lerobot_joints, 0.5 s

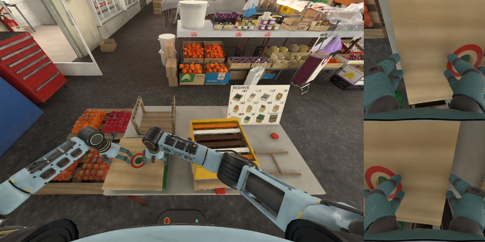R joints 42 -9 -71 70 39 -86 160, 385 140 896, 1 13 -99, -2 -99 -13, 87, tips 19 -50 131, 19 52 131, -19 53 131, -19 -51 131. L joints 5 61 -25 108 63 -79 116, 387 327 899, 0 -13 -99, -2 -99 13, 87, tips 19 51 131, 19 -52 131, -19 -52 131, -19 50 131. Torso joints 824. Base. Head 0 50. Camera 130 3 1520, 64 0 -77, 0 -100 0
{"right_j1.pos": 42.4, "right_j2.pos": -8.6, "right_j3.pos": -71.3, "right_j4.pos": 70.4, "right_j5.pos": 39.3, "right_j6.pos": -86.2, "right_j7.pos": 160.1, "right_grip.pos": 78, "right_thumb_x.pos": 18.8, "right_thumb_y.pos": -50.4, "right_thumb_z.pos": 130.8, "right_index_x.pos": 18.6, "right_index_y.pos": 52.3, "right_index_z.pos": 130.9, "right_middle_x.pos": -18.6, "right_middle_y.pos": 52.6, "right_middle_z.pos": 130.8, "right_ring_x.pos": -18.6, "right_ring_y.pos": -50.7, "right_ring_z.pos": 130.9, "left_j1.pos": 5.1, "left_j2.pos": 61.2, "left_j3.pos": -24.8, "left_j4.pos": 107.7, "left_j5.pos": 63.2, "left_j6.pos": -79.2, "left_j7.pos": 115.7, "left_grip.pos": 78, "left_thumb_x.pos": 18.7, "left_thumb_y.pos": 50.9, "left_thumb_z.pos": 131.0, "left_index_x.pos": 18.6, "left_index_y.pos": -52.2, "left_index_z.pos": 130.8, "left_middle_x.pos": -18.6, "left_middle_y.pos": -52.1, "left_middle_z.pos": 131.0, "left_ring_x.pos": -18.6, "left_ring_y.pos": 50.1, "left_ring_z.pos": 131.0, "t1.pos": 823.8, "forward.pos": 0.0, "left.pos": 0.0, "turn_left.pos": 0.0, "pan.pos": 0.0, "tilt.pos": 50.0}

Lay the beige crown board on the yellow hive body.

{"right_j1.pos": 50.3, "right_j2.pos": -8.2, "right_j3.pos": -63.5, "right_j4.pos": 84.8, "right_j5.pos": 46.0, "right_j6.pos": -103.7, "right_j7.pos": 165.5, "right_grip.pos": 64, "right_thumb_x.pos": 18.8, "right_thumb_y.pos": -50.6, "right_thumb_z.pos": 130.8, "right_index_x.pos": 18.6, "right_index_y.pos": 34.3, "right_index_z.pos": 131.9, "right_middle_x.pos": -18.6, "right_middle_y.pos": 33.5, "right_middle_z.pos": 131.8, "right_ring_x.pos": -18.6, "right_ring_y.pos": -50.3, "right_ring_z.pos": 131.0, "left_j1.pos": 12.9, "left_j2.pos": 67.8, "left_j3.pos": -16.8, "left_j4.pos": 119.8, "left_j5.pos": 76.3, "left_j6.pos": -93.7, "left_j7.pos": 123.6, "left_grip.pos": 64, "left_thumb_x.pos": 18.7, "left_thumb_y.pos": 50.7, "left_thumb_z.pos": 131.0, "left_index_x.pos": 18.6, "left_index_y.pos": -34.2, "left_index_z.pos": 131.8, "left_middle_x.pos": -18.6, "left_middle_y.pos": -35.1, "left_middle_z.pos": 132.0, "left_ring_x.pos": -18.6, "left_ring_y.pos": 50.4, "left_ring_z.pos": 131.0, "t1.pos": 824.4, "forward.pos": 0.1, "left.pos": 0.0, "turn_left.pos": 0.0, "pan.pos": 0.0, "tilt.pos": 50.0}
